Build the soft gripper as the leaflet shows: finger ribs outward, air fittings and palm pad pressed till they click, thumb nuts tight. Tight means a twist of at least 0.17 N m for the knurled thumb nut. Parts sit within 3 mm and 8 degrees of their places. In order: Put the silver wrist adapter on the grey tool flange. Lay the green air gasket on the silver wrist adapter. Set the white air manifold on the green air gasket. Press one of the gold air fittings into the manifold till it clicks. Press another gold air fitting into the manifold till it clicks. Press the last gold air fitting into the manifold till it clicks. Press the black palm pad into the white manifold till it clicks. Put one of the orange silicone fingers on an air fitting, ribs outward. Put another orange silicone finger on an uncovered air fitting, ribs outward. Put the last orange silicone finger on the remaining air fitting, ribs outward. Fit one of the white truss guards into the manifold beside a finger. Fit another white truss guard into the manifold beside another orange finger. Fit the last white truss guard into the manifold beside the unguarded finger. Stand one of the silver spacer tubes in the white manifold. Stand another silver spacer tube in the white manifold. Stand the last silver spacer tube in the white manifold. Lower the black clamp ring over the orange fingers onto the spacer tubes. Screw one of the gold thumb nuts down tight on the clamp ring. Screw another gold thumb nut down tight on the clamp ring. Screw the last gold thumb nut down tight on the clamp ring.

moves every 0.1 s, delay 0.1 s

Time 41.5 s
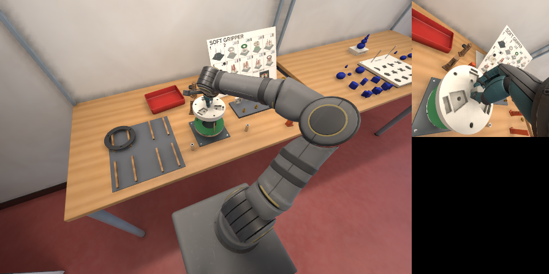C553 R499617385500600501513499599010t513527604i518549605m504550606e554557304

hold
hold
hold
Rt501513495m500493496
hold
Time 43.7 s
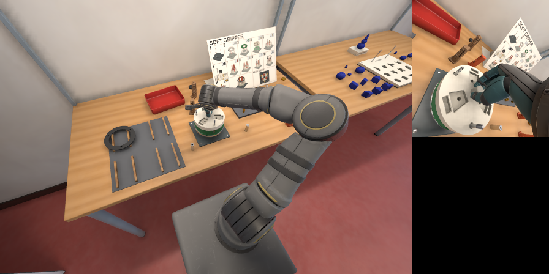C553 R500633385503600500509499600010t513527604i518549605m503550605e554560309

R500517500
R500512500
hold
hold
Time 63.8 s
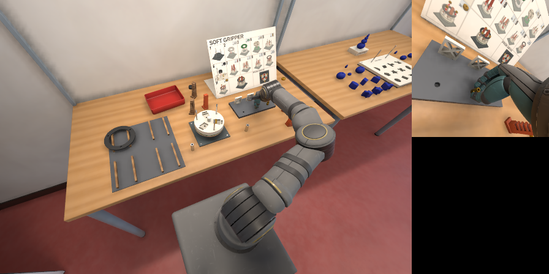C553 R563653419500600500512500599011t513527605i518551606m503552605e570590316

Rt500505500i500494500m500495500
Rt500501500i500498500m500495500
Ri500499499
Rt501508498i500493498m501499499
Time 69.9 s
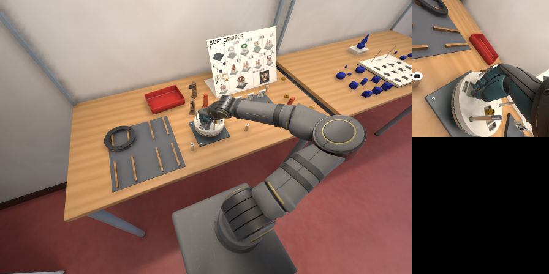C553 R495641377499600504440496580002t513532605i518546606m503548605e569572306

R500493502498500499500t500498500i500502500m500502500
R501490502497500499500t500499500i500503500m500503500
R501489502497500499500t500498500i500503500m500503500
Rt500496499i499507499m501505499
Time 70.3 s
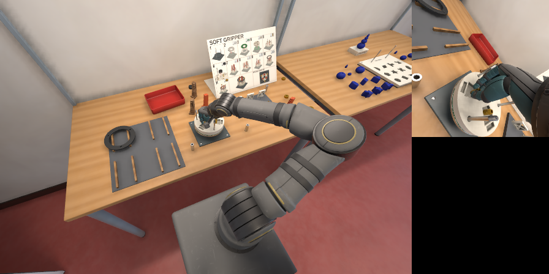C553 R495640378499600502440498580007t513529605i518548606m503551606e569572306

R500495501i500505499m501503499
Rt500497500m501501500
Ri500501500m500499500
hold
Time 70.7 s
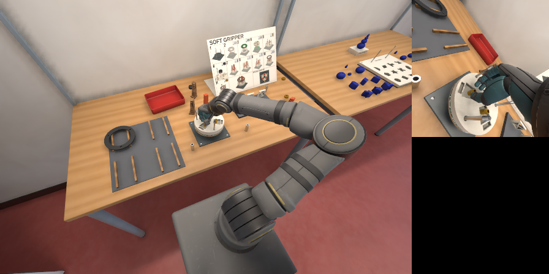C553 R495637378500600500440500580015t513526604i518553605m504554605e569572306

hold
Rt500506500i500496500m500495500
hold
Rt500506500i500495500m500495500
Rt500505500i500495500m500495500
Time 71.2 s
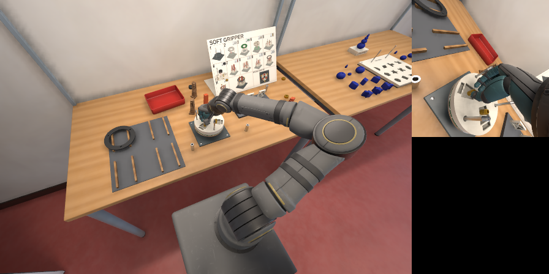C553 R495637378500600500440500580007t513530605i518550605m503550605e569572306

Rt500505500i500495500m500495500
Rt500505500i500495500m500495500
R500502500t500504500i500495500m500496500
R500504500t501510496i500493497m500497498
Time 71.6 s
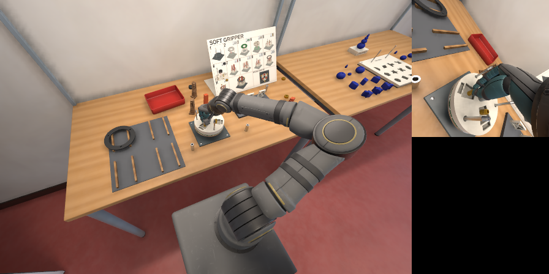C553 R495637378500600500440500580000t513535605i518545606m503544605e569572306

R500507500t503524488i499484492m501492495
R500508500t503527486i498482491m501491495
R500508500t504527485i498481490
Rt507536476i498474485m500488494
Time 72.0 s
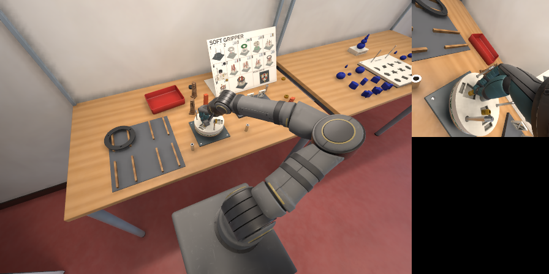C553 R495639378500600501440499580000t512538604i517543605m505541604e568572307

Rm499489494
hold
hold
Ri497480487
hold
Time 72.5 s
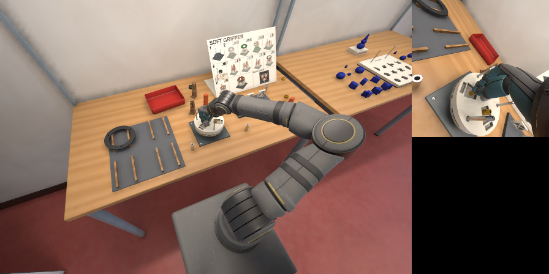C553 R495639378500600501440499580000t511539603i518538603m503539603e568572307

hold
R501492502t507531480i498484489m501493496
R501477502t504514492i499497497m500502499
R503461502t502491500i500513501m500512501e504497492
R507452500t502481502i500517502m500512501e506498489
R522456500i500513501m500512502
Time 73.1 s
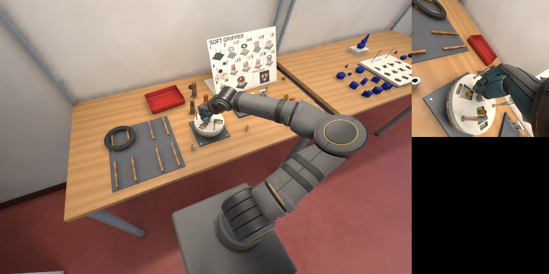C553 R495633378500600500441500580000t511541602i518544605m503544603e569571305

R539465501500499500500m500508502
R555477501
R562487501
R554501500499499500500e520521477
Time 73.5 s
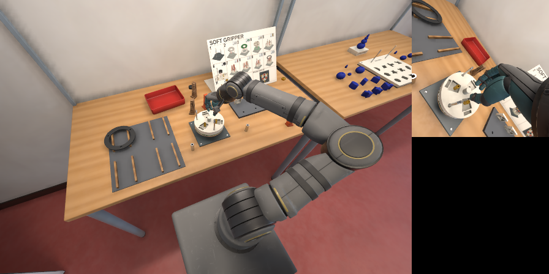C553 R505621378500600501440499580021t513523605i518556606m503556605e574573299

R541511500e515520484
R523513500
R511509501
hold
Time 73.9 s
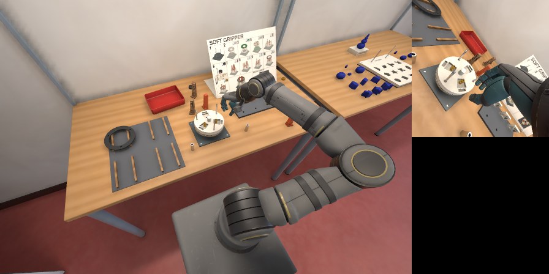C553 R520623378499600500439500579022t513522605i518557606m503556605e579580292

hold
hold
hold
B502498500
B507490500
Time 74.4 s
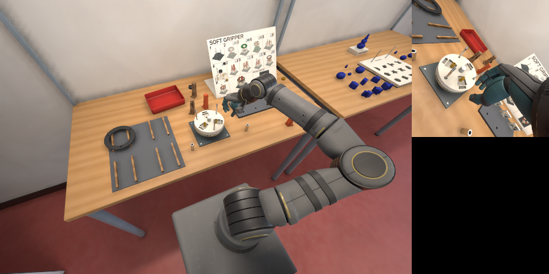C553 R521623378500600500439500579022t513522605i518557606m503556605e580580292

B514478500
B522466499
B528457499
B532450500
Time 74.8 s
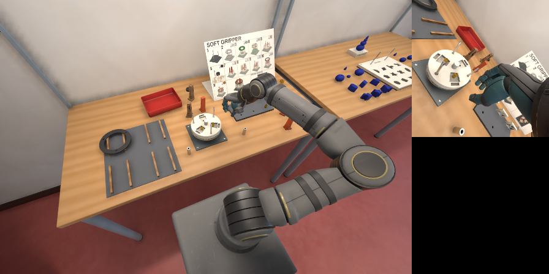C553 R521623378500600500439500580022t513522605i518557606m503556605e580580293

B535446500
B536445499
B535447499
B532451500
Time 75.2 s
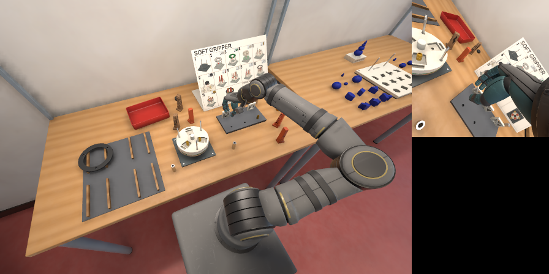C553 R521623378500600500439500579022t513522605i518557606m503556605e579580292

B527458500
B521468500
B514479500
hold
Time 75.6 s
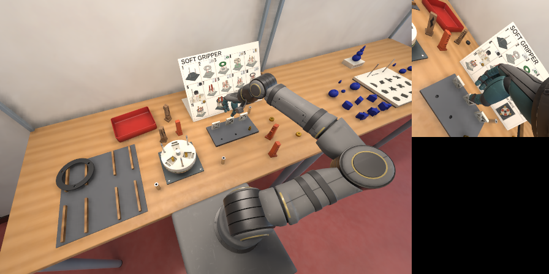C554 R521624378500600500439500579022t513522605i518557606m503556605e579580291

hold
hold
hold
hold
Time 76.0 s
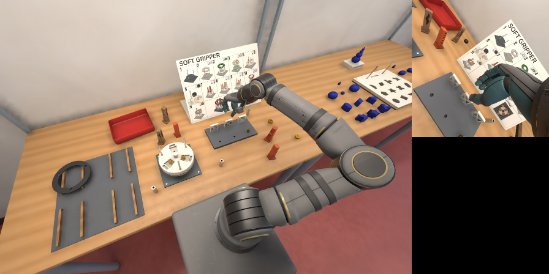C553 R521623378500600500439500579022t513522605i518557606m503556605e580580292

hold
hold
R510508501
R520516501
R531525501
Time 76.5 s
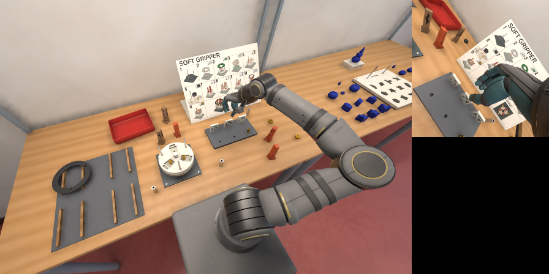C553 R521624378500600500439500579022t513522605i518557606m503556605e580580292

R536529501
R538530501500499500500
R537530500
R535528500e508522489
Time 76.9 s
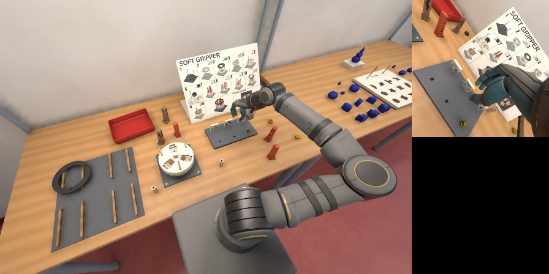C553 R533633378500600500439500579022t513522605i518557606m503556605e583587287

R532526500e507522490
R529523501
R525520501
R517514501
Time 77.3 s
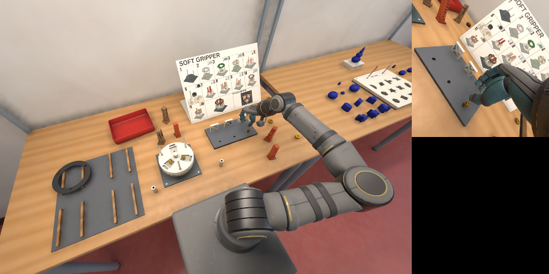C553 R543641378499600500438500579022t513522605i518557606m503556605e585593285

hold
hold
hold
hold
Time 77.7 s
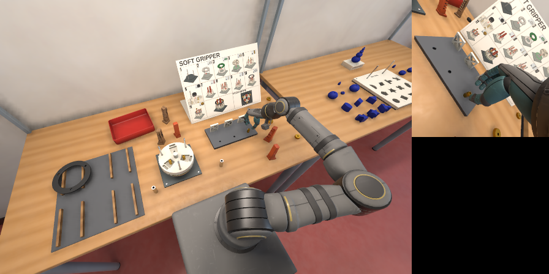C553 R547645378500600500439500579022t513522605i518557606m503556605e585595284

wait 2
R499510500
R500520500
R500525500
R500522501
R499514501
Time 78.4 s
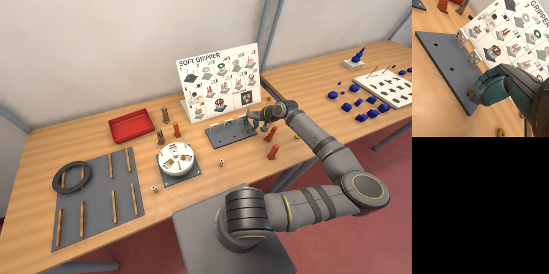C553 R547649378500600500439500579022t513522605i518557606m503556605e586596284

R499507501
hold
R500501500
hold
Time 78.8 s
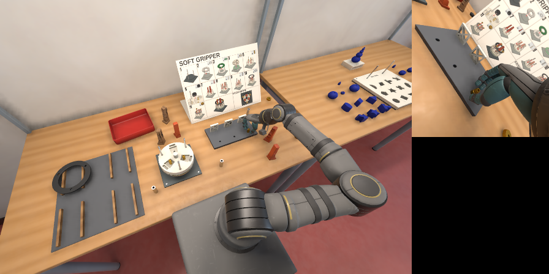C553 R547653378500600500438500579022t513522605i518557606m503556605e586598284

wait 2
Rt500504500i500496500m500497500
Rt500506500i500494500m500494500
Rt500506500i500494500
Rt500506500i500494500m500494500
